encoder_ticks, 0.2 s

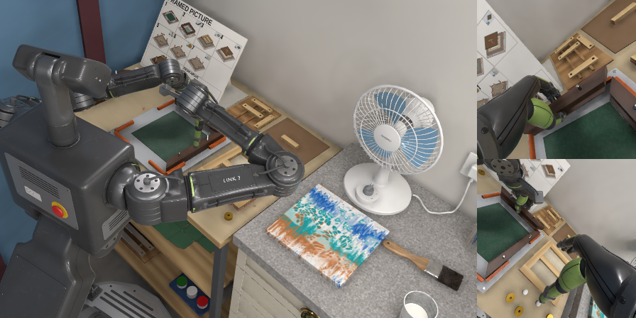R joints 92 47 -74 132 66 -98 81, 412 -138 201, 0 0 -100, 100 0 0, 96, tips 15 -12 123, 21 106 124, 4 106 125, -13 107 122, -28 104 102. L joints 64 15 -58 76 38 -75 36, 624 41 63, 0 -1 -100, -97 23 0, 21, tips 17 -30 124, 24 -66 125, 6 -66 125, -10 -43 56, -22 -42 51. Torso joints 380. Base. Camera -531 -720 1191, 64 32 -70, 52 -85 8
3096,2579,1209,3553,2796,934,2965,96,15,-12,123,21,106,124,4,106,125,-13,107,122,-28,104,102,2778,2221,1389,2909,2476,1198,2456,21,17,-30,124,24,-66,125,6,-66,125,-10,-43,56,-22,-42,51,380,0,0,2048

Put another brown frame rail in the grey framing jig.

3096,2579,1209,3554,2796,933,2965,96,15,-12,123,21,106,124,4,106,125,-13,107,122,-28,104,102,2779,2221,1389,2910,2476,1198,2456,6,18,-50,118,23,-57,123,6,-54,120,-10,-43,56,-21,-41,52,380,0,0,2048
